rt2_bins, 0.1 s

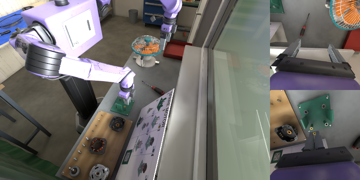R 464 -107 88, 0 0 -100, -5 100 0, 9. L 537 237 311, 0 0 -100, 0 100 0, 94. Base. Camera 721 -513 755, -29 58 -76, 89 46 1

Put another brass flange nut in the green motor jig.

0 126 136 121 127 128 126 254 128 128 128 128 128 128 0 128 128 128
